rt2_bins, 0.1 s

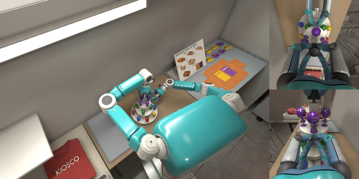R 431 16 166, -17 97 -17, 72 0 -70, 12, tips 0 -13 123, 13 0 123, 0 13 123, -12 0 123. L 420 78 269, 1 1 -100, -48 -88 -1, 25, tips 0 20 122, 19 0 123, 0 -19 123, -20 0 123. Base. Camera -134 410 1163, 56 -26 -79, -45 -89 -3

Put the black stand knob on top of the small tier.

0 128 128 128 128 128 128 229 128 128 128 128 128 128 128 128 128 128 128 128 128 128 127 128 128 128 233 128 128 128 128 128 128 128 128 128 128 128 128 128 128 128
